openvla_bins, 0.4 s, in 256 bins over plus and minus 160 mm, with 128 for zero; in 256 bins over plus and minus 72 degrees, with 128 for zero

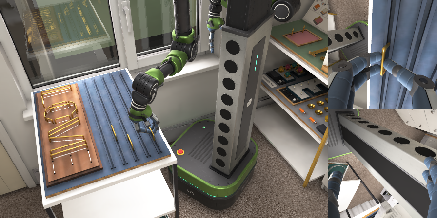R 309 -336 1622, 37 93 0, 69 -27 -67, 126, tips 0 -75 146, 12 74 147, -12 74 147. L -54 86 1285, 33 63 70, -87 49 -2, 2, tips 0 10 145, 12 -9 146, -12 -9 146. Base. Camera 1754, -5 -75 -67

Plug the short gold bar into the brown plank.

128 128 128 128 128 128 255 128 128 128 128 128 128 128 128 128 117 107 106 128 128 128 0 128 126 128 128 129 128 128 129 127 128 128 128
